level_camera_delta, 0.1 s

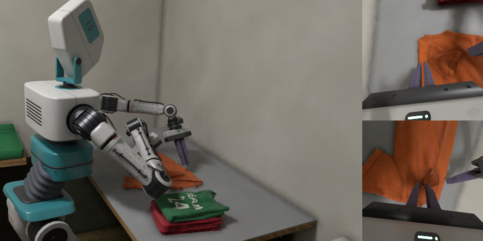R -51 661 1559, 41 84 37, 70 -54 47, 21. L 72 666 1665, 35 87 -34, -83 12 -54, 8. Base. Camera 725, 2 27 96, 100 -8 0

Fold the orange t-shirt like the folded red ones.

R498495498499499500500 L497496503500500500501
